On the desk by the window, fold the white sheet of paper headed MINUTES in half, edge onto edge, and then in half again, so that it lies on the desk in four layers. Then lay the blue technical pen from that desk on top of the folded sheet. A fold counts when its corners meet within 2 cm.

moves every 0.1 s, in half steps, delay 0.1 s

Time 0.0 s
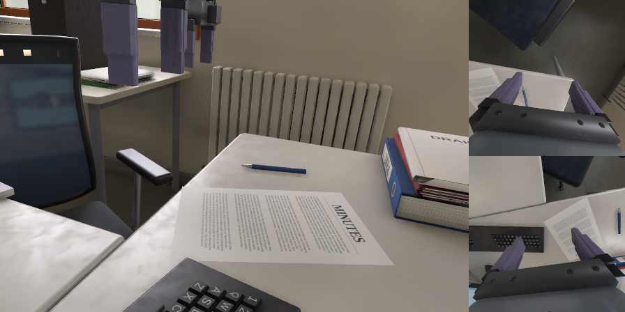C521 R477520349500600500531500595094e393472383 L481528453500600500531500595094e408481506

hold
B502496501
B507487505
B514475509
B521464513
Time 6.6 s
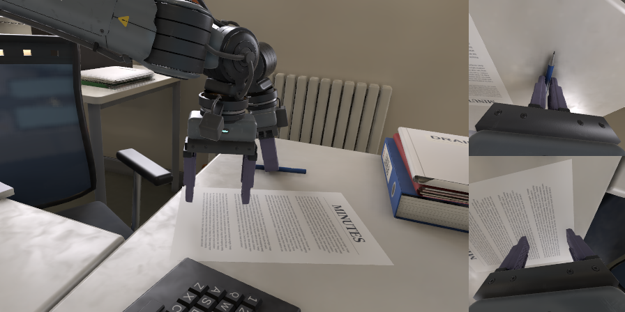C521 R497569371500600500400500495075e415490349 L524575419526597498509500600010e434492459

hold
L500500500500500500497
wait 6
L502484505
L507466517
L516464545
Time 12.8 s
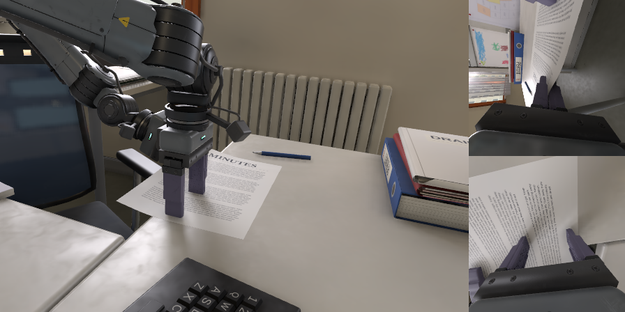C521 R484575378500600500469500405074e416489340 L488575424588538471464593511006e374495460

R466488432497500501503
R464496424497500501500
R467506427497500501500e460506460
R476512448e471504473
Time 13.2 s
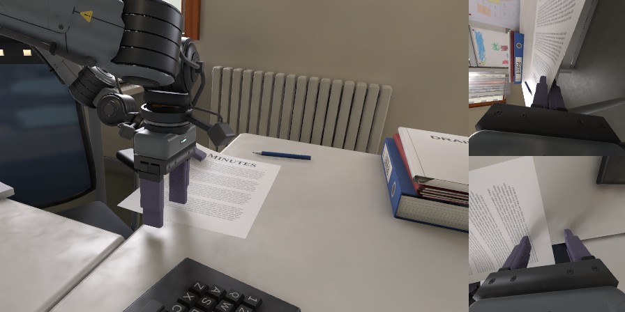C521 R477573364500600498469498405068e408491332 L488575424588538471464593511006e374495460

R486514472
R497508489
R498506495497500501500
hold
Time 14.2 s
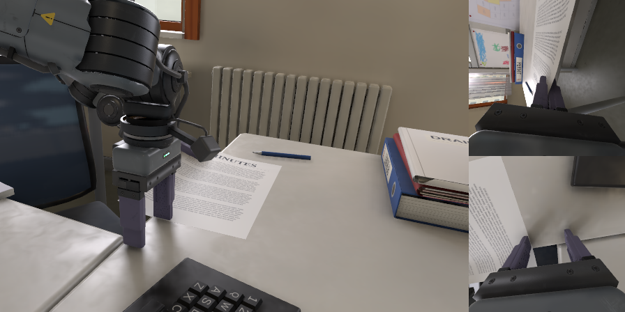C521 R474575357500600498469498405068e404492327 L488574424589537473466593516006e373495460

R502506496 L500464491563502472500e495498497
R506506494 L503460486569504465500
R510506494 L506458481574508460500
R515506494 L508458473575514459500
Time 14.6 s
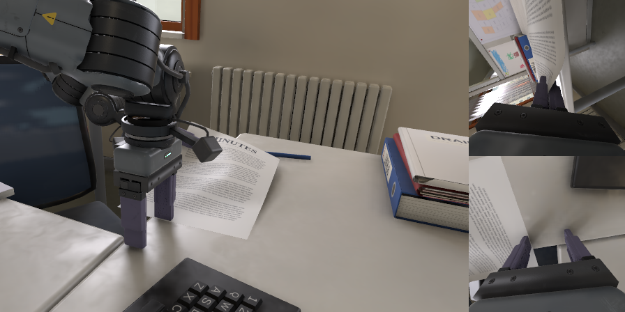C521 R475575357499600498469498405068e405491327 L488566422595528486484582556006e373495460

R517506493 L508460468577520458500
R517506493 L507468463578526460500
R517506493 L507474458576530464500
R519506494 L506476455579532468500
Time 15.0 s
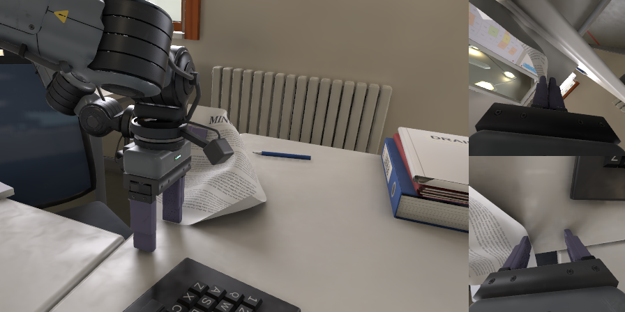C521 R478575355499600498469498405068e408490328 L490558415598506482515537592006e379497463

R519506494 L503482452580534473500
R518506496 L503492449582532478500
R516506495 L499500447582530483500
R515506494 L498506444582526487500
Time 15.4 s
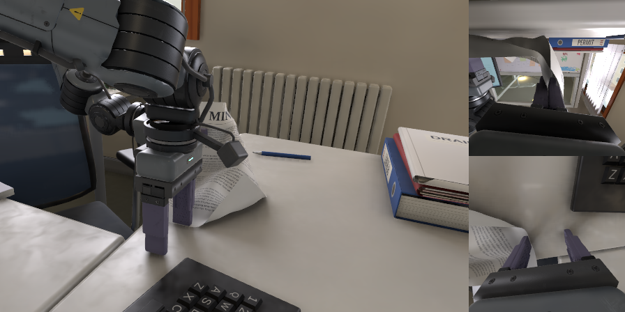C521 R482575354499600498469498405067e412488328 L491554404592503461539474588006e389499475

R512506495 L495512445580522491500
R509506496 L493518446578516490500
R506506497 L488528446576512489500
L486538447572508489500
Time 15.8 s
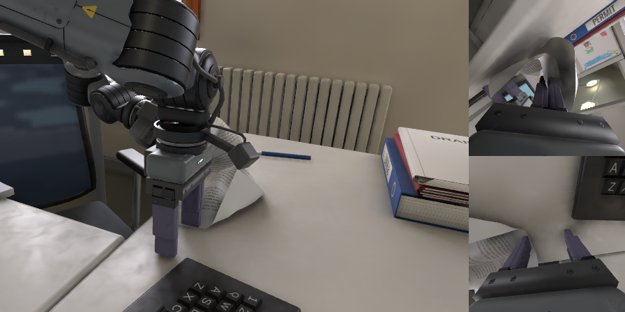C521 R486575353499600498469498405068e414487328 L490556392586522453546426550006e397500479

L485546451567504489500
L485550460559502488500
L488548471549500490500
L492542482533500493500
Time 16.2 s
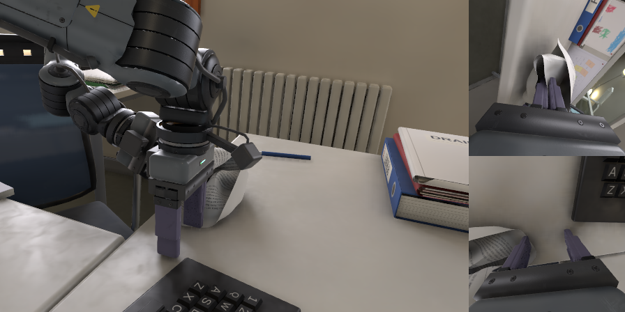C521 R486575353499600498469498405068e415487329 L487566382586536464540408505006e401500464

L492540489522500498500
L490534497512500499500
L495522502505500503500
hold
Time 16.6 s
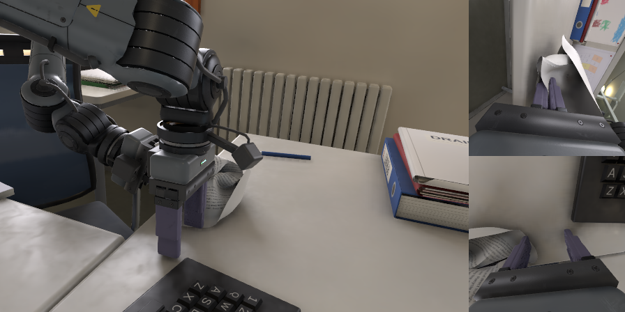C521 R486575353499600497469497405068e415487329 L487571379589536471534407489006e403498451

hold
hold
L496500507495500504500
L497486510487500507500
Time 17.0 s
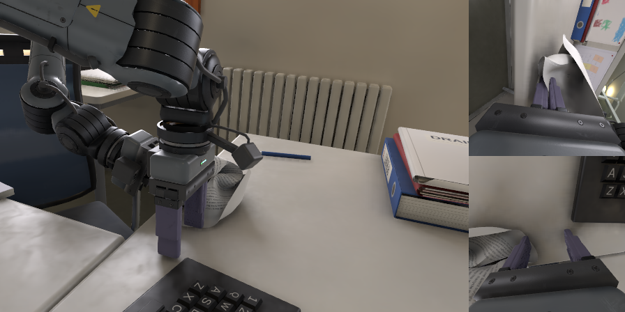C521 R486575353500600497469497405068e415487329 L487572379589536471534407488006e403498451

L500470516476500510500
L505458521466500509500
L509454530457500508500
L512456536449500511500
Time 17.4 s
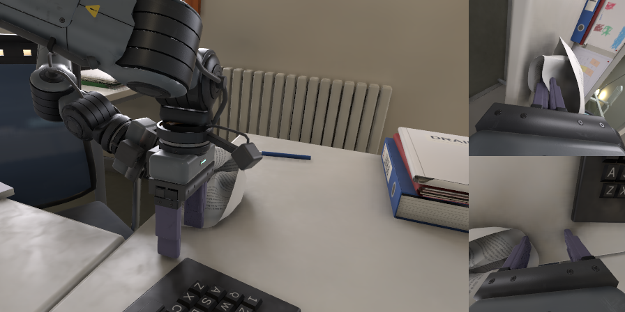C521 R486575353500600498469497405068e415487329 L487566382586537466540409504006e401500463

L515458544437496511500
L516462550429492509500
L515472551427490508500
L517482552429486509500
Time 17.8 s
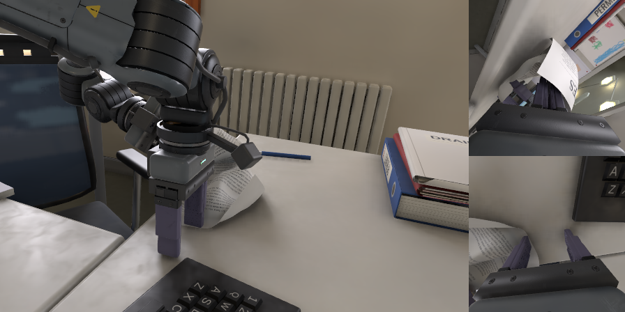C521 R486575353500600498469498405068e415487329 L490557390585525454547423544006e397500478

L514492546439486508500
L508496532451486506500
L505498516473492504500
hold
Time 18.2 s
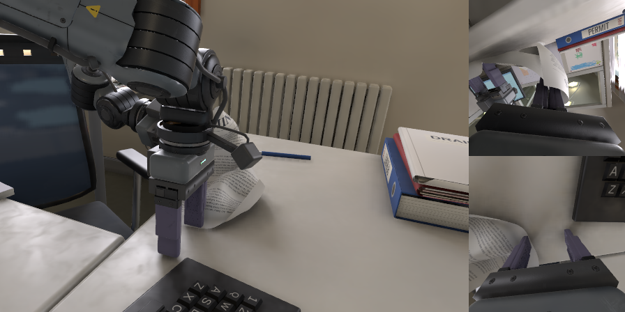C521 R486575353500600498469498405068e415487329 L493554400589508455544455578006e393499478

hold
R496506498
hold
hold
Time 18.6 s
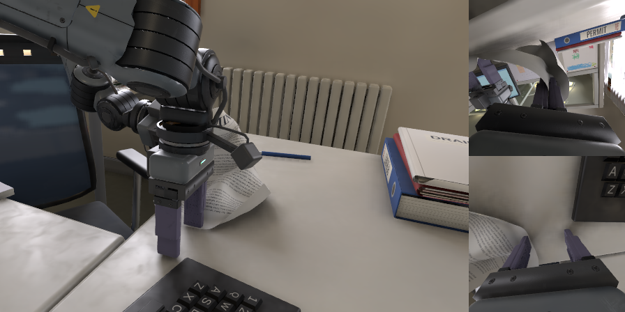C521 R486575353500600498469498405068e415487329 L493554401589507455543458580006e393499477

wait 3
L502496505484494505500
L504492514467488507500
L506496523450482512500
L510504533439476517500
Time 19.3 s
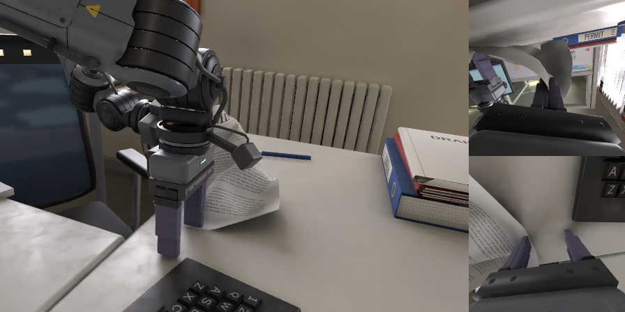C521 R486575353499600498469498405068e415487329 L494553402591504458541469586006e391499475

L512508536432472520500
L512512536429470526500
L511514535428470532500
L510516533426472535500e472490460
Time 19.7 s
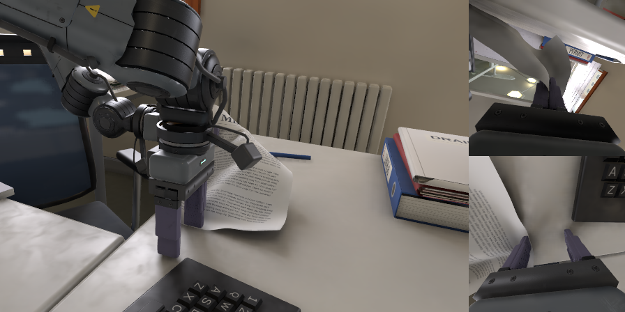C521 R486575353500600498469498405068e415487329 L496555409597502476523521595006e386499463

L509516530430476537500e478492481
L508516527433480536500e483496498
L506514522438486535500e486498509
L506512515447490531500e488498509
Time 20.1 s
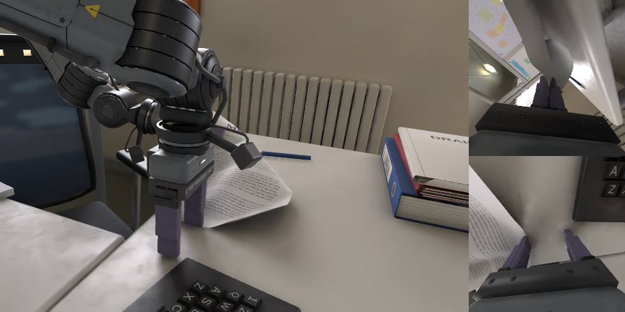C521 R486575353500600498469498405068e415487329 L498558414597520487495570571006e380497458

L503508511458494523500
L501506507469496515500
L502502505484498509500
hold
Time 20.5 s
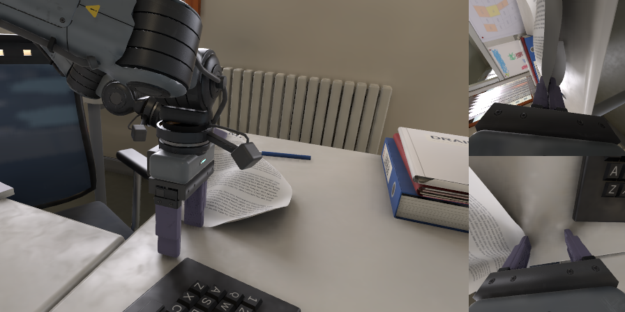C521 R486575353500600498469498405068e415487329 L498561416593532483478587543006e378496460

hold
hold
hold
L498492499501502494500
L498484495503506486500
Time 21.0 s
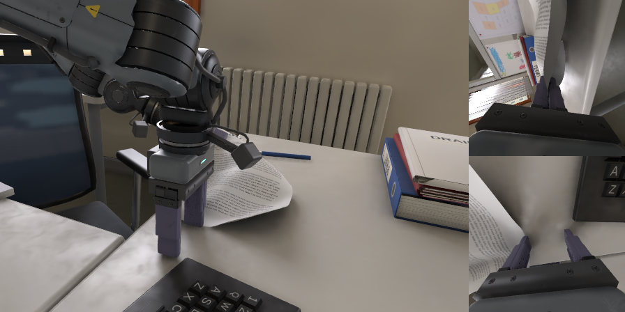C521 R486575353500600498469498405068e415487329 L499561416592534482476588541006e378496460

L496474491504510480500
L494464485505512473500
L493460483505512469500
L493462483505512471500
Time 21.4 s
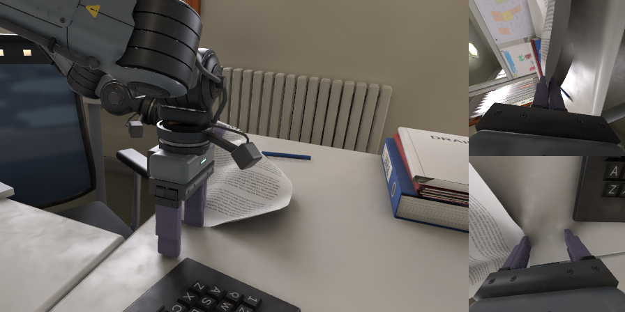C521 R486575353500600498469498405068e415487329 L498555414595521477491590543006e378497463

L494470485504510475500
L497478489503506481500
L498488495
L499496497502502496500
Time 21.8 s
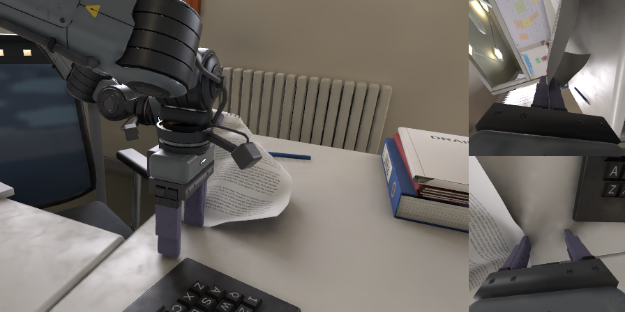C521 R486575353500600498469498405068e415487329 L497549411596505471509589545006e379497465

L498498499
hold
hold
hold
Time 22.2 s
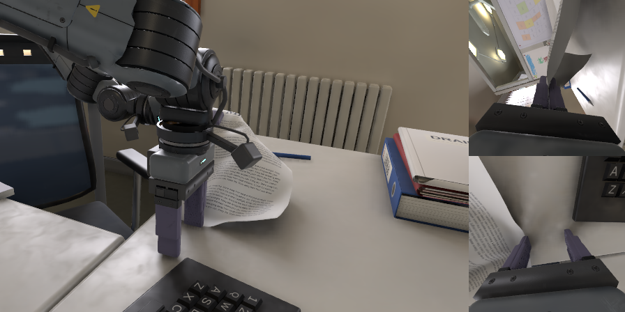C521 R486575353500600498469498405068e415487329 L497549411595504471511588546006e379497466

hold
hold
hold
hold
